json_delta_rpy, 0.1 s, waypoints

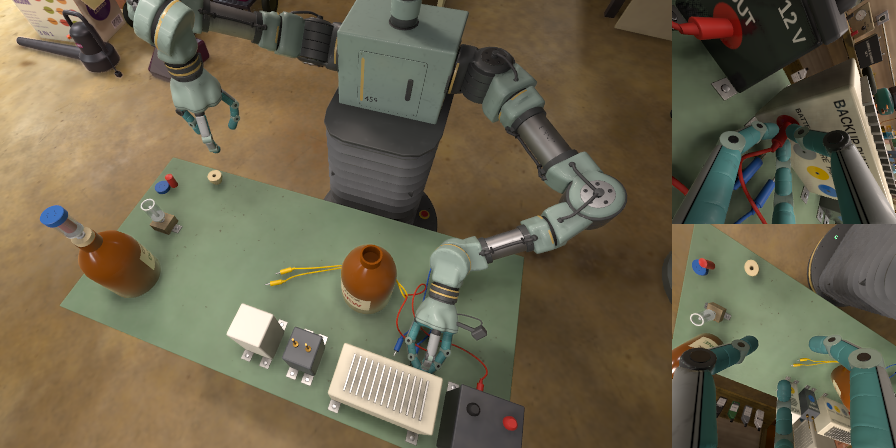R 407 -308 310, 0 0 -100, 0 100 0, 66, tips 0 -41 147, 35 20 146, -35 21 147. L 671 256 55, 87 2 -50, 50 1 87, 9, tips 0 11 146, 12 -8 147, -9 -7 145. Base. Camera 828 139 850, -47 -19 -86, -34 94 -3

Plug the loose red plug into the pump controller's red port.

{"right": {"position": {"x": 0.3, "y": 0.3, "z": -0.1}, "rotation": {"roll": -0.2, "pitch": 0.4, "yaw": 0.0}, "thumb": {"thumb_x": 0.0, "thumb_y": 0.0, "thumb_z": 0.1}, "index": {"index_x": -0.3, "index_y": 0.2, "index_z": -0.1}, "middle": {"middle_x": -0.2, "middle_y": 0.0, "middle_z": 0.3}}, "left": {"position": {"x": 5.0, "y": 0.2, "z": 2.5}, "rotation": {"roll": -0.1, "pitch": -0.5, "yaw": 0.0}, "grip": 0.00, "thumb": {"thumb_x": 1.0, "thumb_y": -14.7, "thumb_z": -8.3}, "index": {"index_x": -24.5, "index_y": 16.2, "index_z": -16.9}, "middle": {"middle_x": 20.0, "middle_y": 10.7, "middle_z": -13.0}}, "base": {"forward": 0.0, "left": -0.4, "turn_left": 0.0}}
